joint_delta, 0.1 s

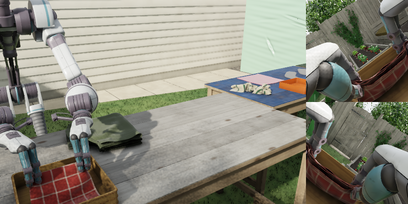R joints 60 9 -26 68 12 -38 12, 993 -67 898, 46 9 -88, 86 20 47, 0, tips 21 48 154, 30 65 156, 5 61 155. L joints 59 10 -24 67 16 -37 8, 995 84 893, 45 -11 -88, -86 21 -47, 0, tips 23 -48 154, 28 -66 156, 6 -59 154. Torso joints 508. Base. Camera 1787 -116 1383, -81 49 -33, 52 85 -2

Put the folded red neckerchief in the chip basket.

R501513477507511478520500t502518494i499486495m501495498 L501514477510506473521500t503466485i501523490m500509495 B500500500
